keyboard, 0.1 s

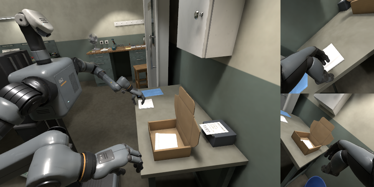R -73 399 256, 30 94 16, 83 -34 43, 28, tips 16 25 124, 26 69 125, 6 69 124, -15 70 121. L -60 570 903, 1 100 0, -100 1 -4, 40, tips 17 -18 124, 26 -75 125, 6 -75 124, -13 -40 67. Base. Camera 589, -4 47 88, 100 8 0

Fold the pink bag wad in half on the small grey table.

L> a12 s1 q1 index 0 1 0
